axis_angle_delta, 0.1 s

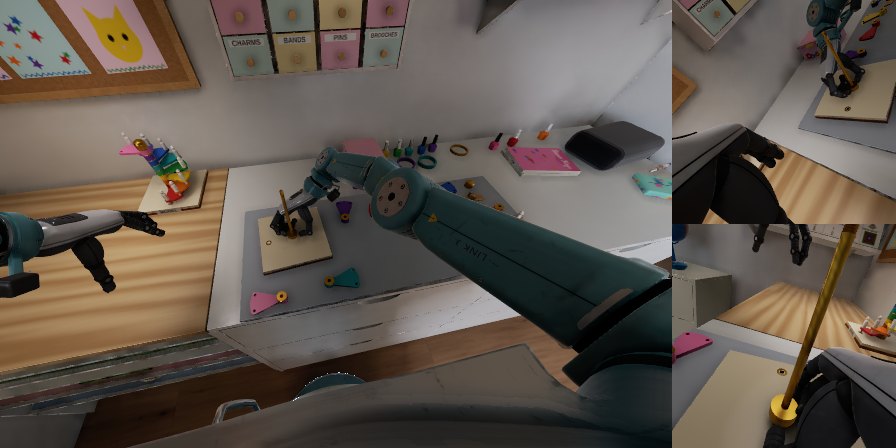R 507 25 22, -44 13 -89, 19 98 5, 18, tips 18 24 106, 17 69 108, 6 44 73. L 416 304 171, 0 0 -100, -91 42 0, 96, tips 15 12 123, 21 -106 124, 4 -106 125. Base. Head -12 52. Camera 131 -16 538, 60 -13 -79, -21 -98 0

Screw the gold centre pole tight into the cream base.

right position: -0.2 0.1 -0.2; rotation: 0.00 0.00 -1.00 0.5; gripper: 1.5; thumb: 0.0 0.3 0.0; index: 0.0 0.1 0.0; middle: 0.0 0.0 0.1
left position: 0.0 0.0 0.0
base: 0.0 0.0 0.0
head: 0.1 0.0
